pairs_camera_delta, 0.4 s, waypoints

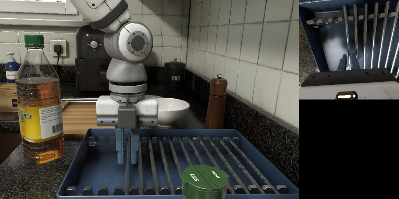R -44 114 497, -3 97 26, 100 1 7, 15. Base. Camera 1199, 3 -96 -26

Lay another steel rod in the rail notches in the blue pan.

position x=-21 y=-55 z=+67 rotation rx=+0.5 ry=+14.0 rz=+5.9
